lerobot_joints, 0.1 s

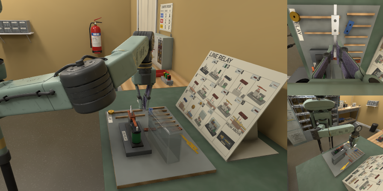R joints 23 103 -80 101 -76 97 -26, 658 241 931, 1 0 -100, 96 28 1, 7. Torso joints 618. Base. Camera 696 -510 1266, -5 93 -37, 100 5 1
{"j1.pos": 22.9, "j2.pos": 103.3, "j3.pos": -80.2, "j4.pos": 101.1, "j5.pos": -75.6, "j6.pos": 96.9, "j7.pos": -26.2, "grip.pos": 6, "t1.pos": 618.0, "forward.pos": 0.0, "left.pos": 0.0, "turn_left.pos": 0.0}

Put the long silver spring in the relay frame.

{"j1.pos": 26.8, "j2.pos": 106.5, "j3.pos": -75.1, "j4.pos": 100.8, "j5.pos": -71.2, "j6.pos": 100.9, "j7.pos": -28.5, "grip.pos": 0, "t1.pos": 618.0, "forward.pos": 0.0, "left.pos": 0.0, "turn_left.pos": 0.0}
